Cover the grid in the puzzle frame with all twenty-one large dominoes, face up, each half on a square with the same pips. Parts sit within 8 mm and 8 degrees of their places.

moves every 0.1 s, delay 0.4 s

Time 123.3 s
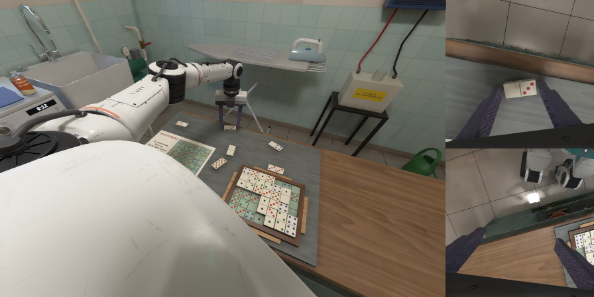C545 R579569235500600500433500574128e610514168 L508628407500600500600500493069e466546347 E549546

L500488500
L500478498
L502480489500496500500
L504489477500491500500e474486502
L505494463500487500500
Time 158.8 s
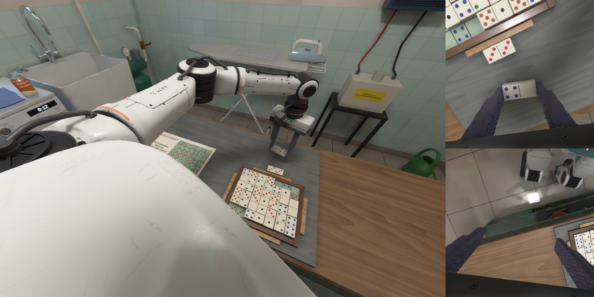C545 R579571235500600500433500574128e610514168 L557621360500600501421499562059e484542343 E549546

L498503474499494501500
L499503487499497501500
hold
hold
hold
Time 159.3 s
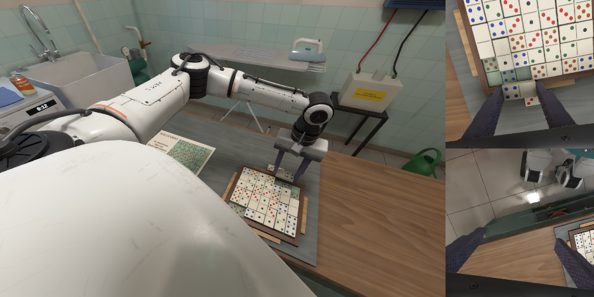C545 R579570236500600500433500574128e610514168 L555621331501600501410500543059e481541344 E549546

L501502501
L502505502
L501506501
L500506500
L498506498
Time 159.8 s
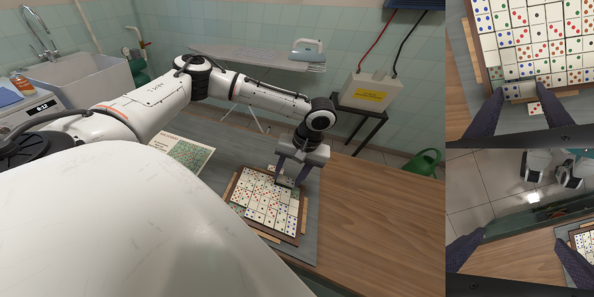C545 R579570235500600500433500574128e610514168 L554622328500600500408500540059e482541344 E549546

L497505497
L497504498501500502500
L499502499502501504500
L500502500503500506500
L500502501503500507510
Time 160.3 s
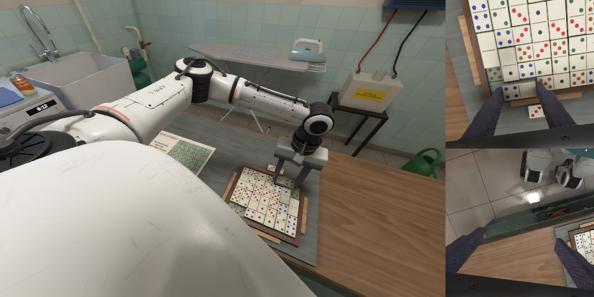C545 R579570235500600500433500574128e610514168 L554625327500600500408500540059e483543343 E549546

L500501500502500505500
hold
hold
hold
hold
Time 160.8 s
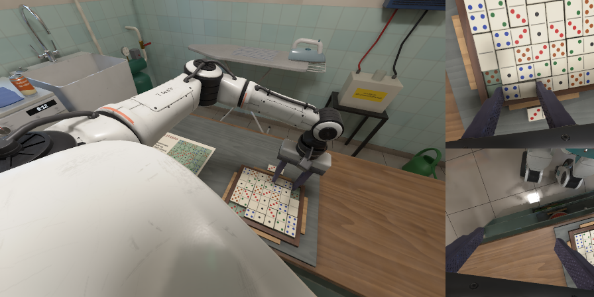C545 R579570235500600500433500574128e610514168 L554627327490599504409490541059e488543341 E549546

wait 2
L500494500500500499500
L500489503499500497500
L498488518498500496500
L495491534497500495500
L494497539497499495500
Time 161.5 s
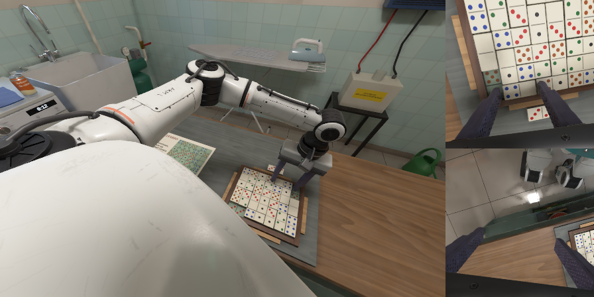C545 R579570235500600500433500574128e610514168 L554627327490599504409489540069e489543341 E549546

L494502534498499495500
L496503519e490500503
Le496498501
hold
L500500500
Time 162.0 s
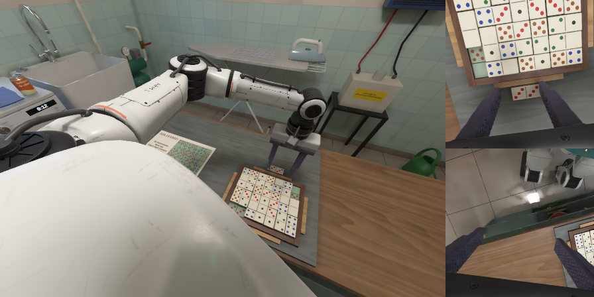C545 R579570235500600500433500574128e610514168 L552622341498600500408498540069e480542344 E549546

L500501500
L500509500
L500517500
L501516500
L501511500500500500486
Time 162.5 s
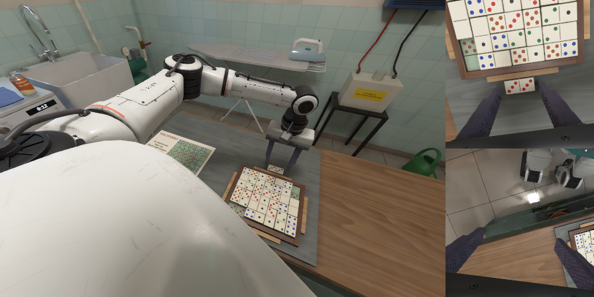C545 R579569235500600500433500574128e610514168 L551623344500600500408500540069e477542345 E549546

L500506499
hold
L500500500
hold
hold
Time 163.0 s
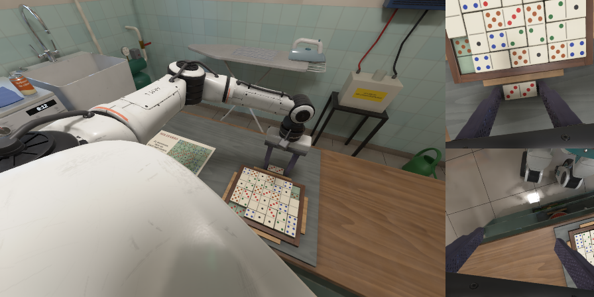C545 R579570235500600500433500574128e610514168 L551629344500600500408500540069e478545345 E549546

L500498500
L500488500
L499478499
L492480493e491488503
L483487485e485490504
L474492475e476493506
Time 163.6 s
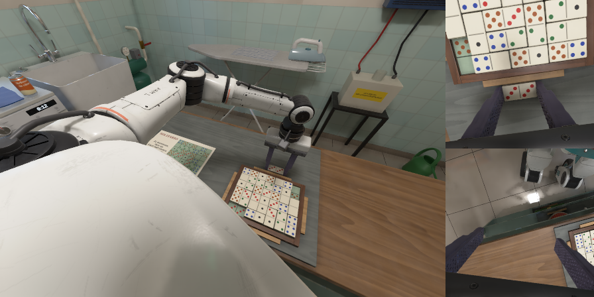C545 R579570235500600500433500574128e610514168 L551629344500600500408500540059e478545345 E549546

L466495468e473497505
L461496464e471499504
L460497461e472497503
L459502460e474499502
L459503461
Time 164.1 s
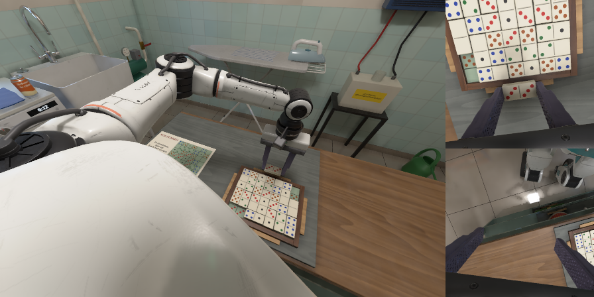C545 R579570235500600500433500574128e610514168 L544621337501600501408500540059e471540347 E549546

L461504464
L465504467
L474503475
L483503484
L492502492
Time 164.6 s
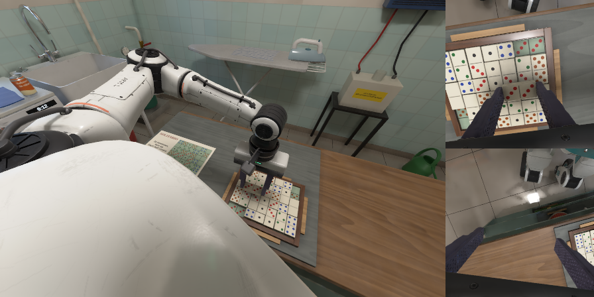C545 R579570235500600500433500574128e610514168 L522621316501600501408500540059e455540348 E549546

hold
hold
L500500500
hold
L499505500
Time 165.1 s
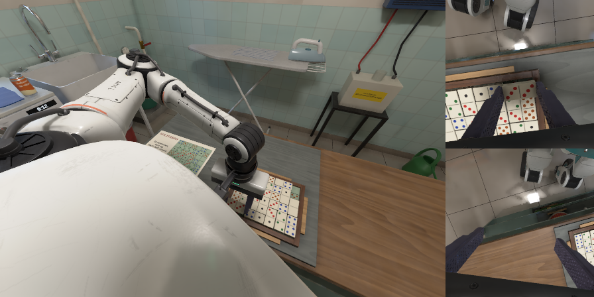C545 R579570235500600500433500574128e610514168 L510622304500600500408500540059e450542348 E549546

L499510500
L502509501
L505506501500501499500
L504504501499501497500
L501502501498500495500
L499502500497500494500
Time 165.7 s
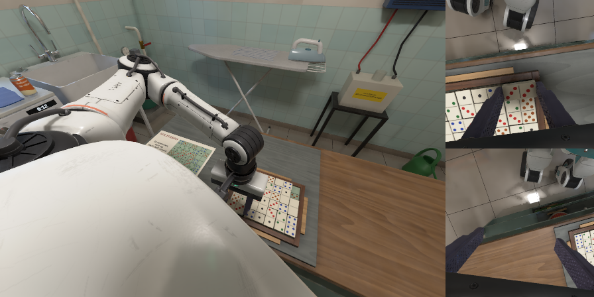C545 R579570235500600500433500574128e610514168 L510624304500600500408500540059e450543348 E549546

L499502500497500493510
hold
hold
L501500500
hold
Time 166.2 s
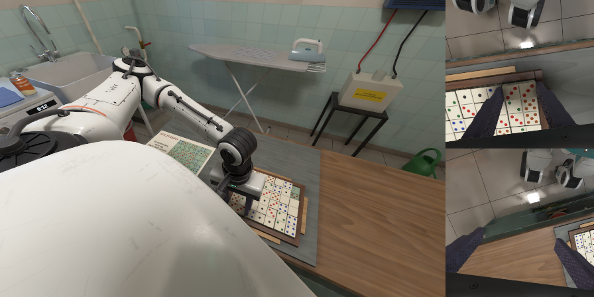C545 R579570235500600500433500574128e610514168 L511627305506600497409507540059e445544347 E549546

hold
L499494500500500501500
L498489502501499502500
L492489509500495502500
L484492517499489501500
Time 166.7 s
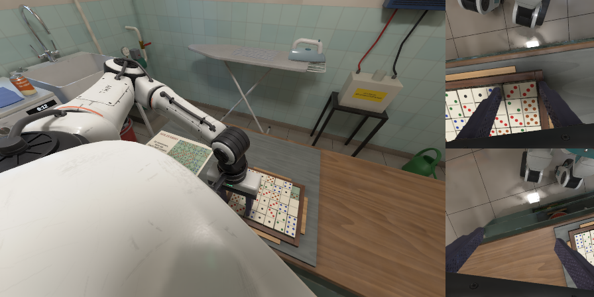C545 R579570235500600500433500574128e610514168 L511627305510599496409511540069e442544346 E549546

L473493527499482501500
L464494535499477502500
L458495537499474503500
L454497536499473503500
L451498534499473502500
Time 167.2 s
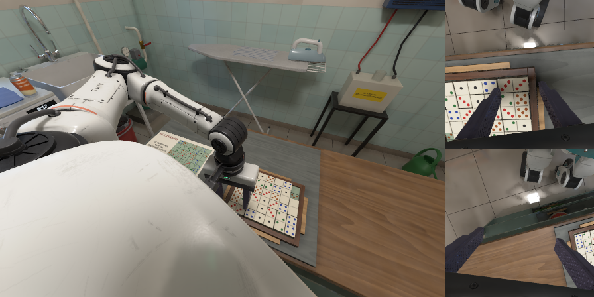C545 R579570235500600500433500574128e610514168 L507623309508600496406509532069e436542345 E549546

L449499531500472502500e454496461
Re500500500 L447501527500472503500e460499459
L445502524499472503500e466500458
L444502521500473502500e471498458
L443503518500473502500e475497457
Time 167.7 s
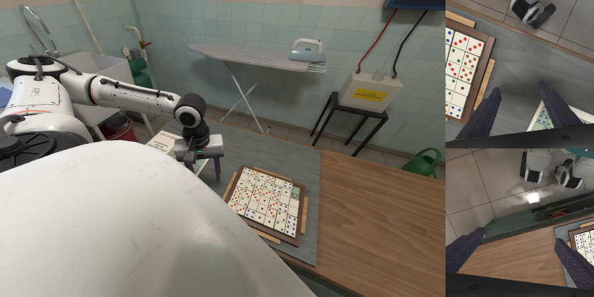C545 R579570235500600500433500574128e610514168 L483620328506600497401506484069e405538329 E549546

L442504515500472503500e480497460
L442504511500473503500e484497462
L445503507501475502500e488497464
L450503504501477502500e491497468
L462503502500482502500
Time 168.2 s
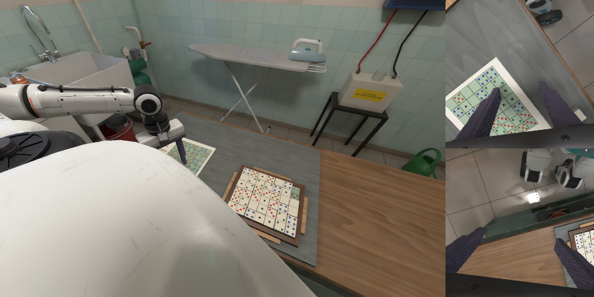C545 R579570235500600500433500574128e610514168 L453621341504600499424502435069e387538304 E549546

L475502501500488501500
L488501501
L496500500500499501500
hold
L501500500
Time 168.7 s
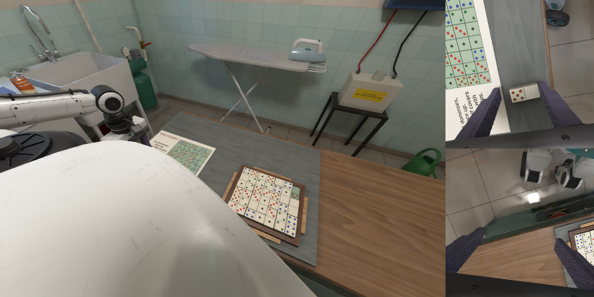C545 R579570235500600500433500574128e610514168 L425623344501600500460500408069e381536286 E549546

hold
hold
L500509500
L500518500
L500517500
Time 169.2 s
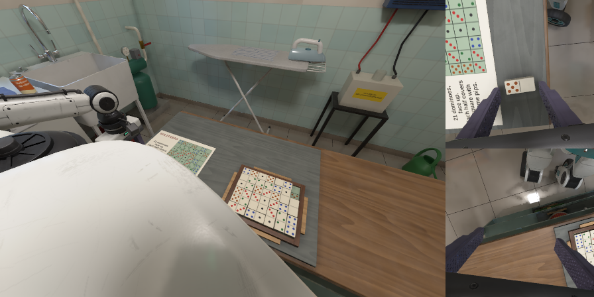C545 R579570235500600500433500574128e610514168 L422623344500600500464500407069e380535285 E549546

L500511500501499500486
L500505500
hold
hold
hold
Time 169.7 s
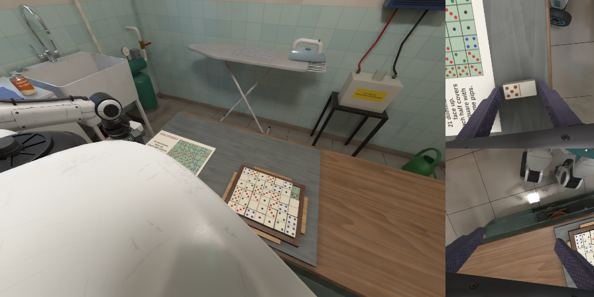C545 R579570235500600500433500574128e610514168 L422629344500600500464500407069e381536286 E549546

hold
L500498500
L500488500e499502495
L502478500500502500500
L512482498500508500500
